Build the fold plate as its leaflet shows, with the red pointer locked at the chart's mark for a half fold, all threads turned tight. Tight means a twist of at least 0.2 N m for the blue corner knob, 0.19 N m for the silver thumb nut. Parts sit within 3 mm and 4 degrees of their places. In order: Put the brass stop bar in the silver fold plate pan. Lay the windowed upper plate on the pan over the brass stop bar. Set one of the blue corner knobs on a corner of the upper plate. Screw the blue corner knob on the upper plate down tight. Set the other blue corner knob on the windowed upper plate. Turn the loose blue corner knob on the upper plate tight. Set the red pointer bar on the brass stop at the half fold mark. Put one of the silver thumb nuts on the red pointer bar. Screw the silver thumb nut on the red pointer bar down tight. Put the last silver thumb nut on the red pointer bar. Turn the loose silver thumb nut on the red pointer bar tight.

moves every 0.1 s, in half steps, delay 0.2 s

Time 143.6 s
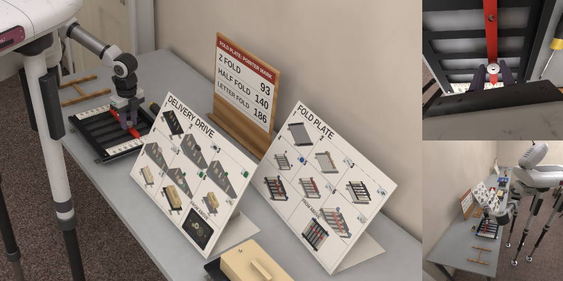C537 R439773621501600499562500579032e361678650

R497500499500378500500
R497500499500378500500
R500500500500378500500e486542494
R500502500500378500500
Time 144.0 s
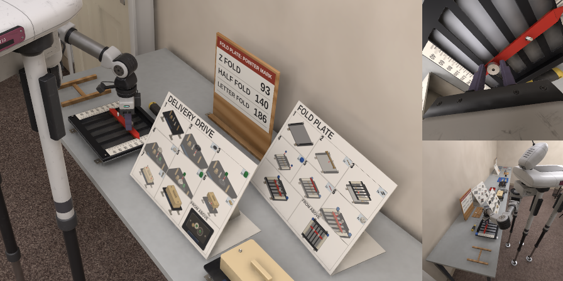C537 R439773621501600499479501598032e357686649

R500502500501378502500
R500500500501378502500
R500500500500378500500
R499500498500378500500e486554487
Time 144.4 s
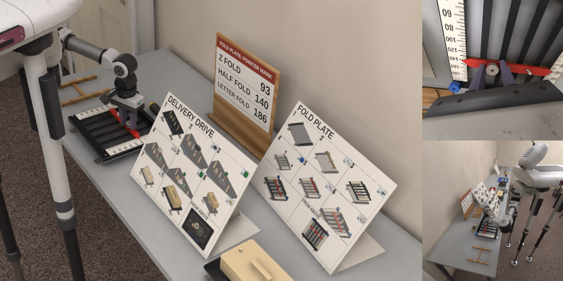C537 R439773621500600500411501546032e354694648

R499500498500380500500
R500500500500386500468
R498500501501416502500
R500500500500450500500
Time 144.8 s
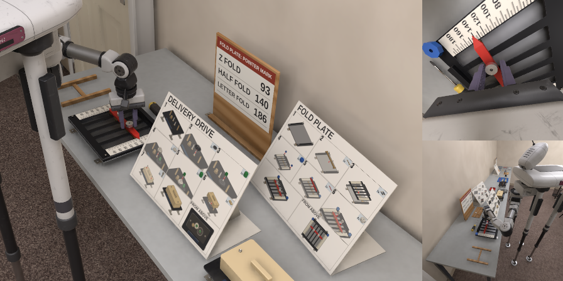C537 R439773621501600500408501462032e352705646

R500500500500478500500
hold
hold
hold
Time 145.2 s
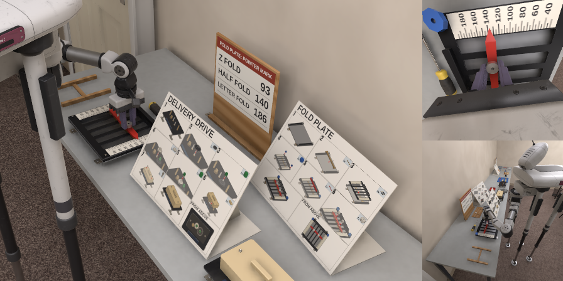C537 R439773621501600499425500434024e351709644

hold
R500500500500550500500
R500500500500598500500
R500500500500620500500
R500500500500622500500
R500500500500622500500
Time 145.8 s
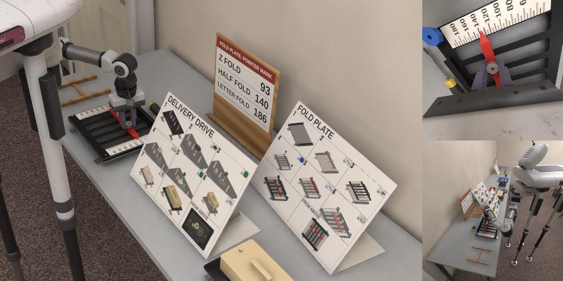C537 R439773621501600500407500463024e352705646

R500500500500622500500e509460509
R500500500500622500500
R500500500500622500500
R501500502500622500500
